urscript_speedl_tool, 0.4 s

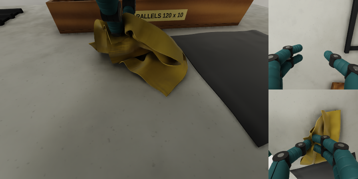R -21 43 161, 0 100 2, 13 -2 99, 1, tips 0 -12 146, 12 6 147, -12 6 147. L -442 -19 162, -1 100 1, -14 -1 99, 44, tips 0 31 146, 12 -30 147, -12 -30 146. Base. Head -8 48. Camera 127, 0 74 67, 100 0 0

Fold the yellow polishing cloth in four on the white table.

speedl(in_tool([0.039, 0.042, -0.087, 0.00, 0.01, -0.29]), a=5) # right
rq_move(255) # right
set_thumb([0.000, 0.000, 0.000]) # right
set_index([0.000, 0.000, 0.000]) # right
set_middle([0.000, 0.000, 0.000]) # right
speedl(in_tool([0.000, 0.000, 0.000, 0.00, 0.00, 0.00]), a=5) # left
rq_move(167) # left
set_thumb([0.000, 0.000, 0.000]) # left
set_index([0.000, 0.000, 0.000]) # left
set_middle([0.000, 0.000, 0.000]) # left
set_base([0.000, 0.000, 0.000])
set_head([0.00, 0.00])
